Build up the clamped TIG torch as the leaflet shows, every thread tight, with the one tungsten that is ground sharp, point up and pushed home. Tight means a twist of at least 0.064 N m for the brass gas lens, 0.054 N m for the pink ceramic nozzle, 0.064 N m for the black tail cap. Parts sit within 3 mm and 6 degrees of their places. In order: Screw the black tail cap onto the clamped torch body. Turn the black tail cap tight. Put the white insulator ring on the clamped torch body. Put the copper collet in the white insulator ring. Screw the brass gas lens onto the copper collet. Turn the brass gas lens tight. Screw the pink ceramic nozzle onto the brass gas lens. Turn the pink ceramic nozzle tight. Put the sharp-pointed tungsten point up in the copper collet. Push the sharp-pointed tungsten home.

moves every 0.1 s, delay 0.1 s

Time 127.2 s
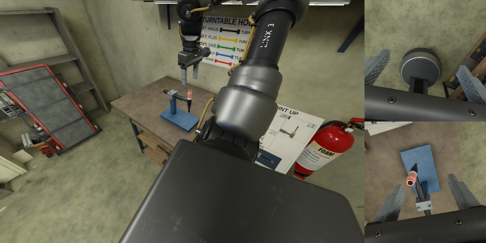C543 R511567389500600501436501423070e559487347 L361588268500600500541500591110e398512217 E434543

R505486467
R503491477
R501496487
hold
R500500499
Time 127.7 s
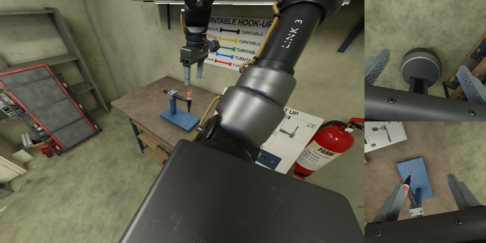C543 R513560373500600501436501423070e566483337 L361588268500600500541500591110e398512217 E434543

hold
hold
hold
hold
hold
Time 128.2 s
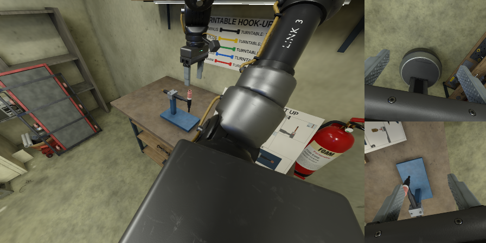C543 R513560373500600500436500423070e566483337 L361588268500600500541500591110e398512216 E434543

hold
hold
hold
hold
hold
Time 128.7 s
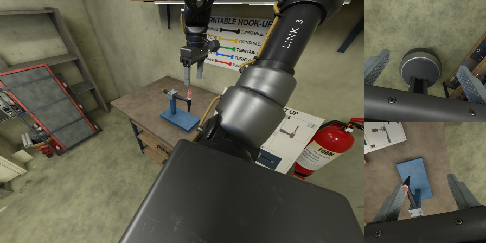C543 R513560373500600500436500423070e566483337 L361588268500600500541500591110e398512216 E434543

done
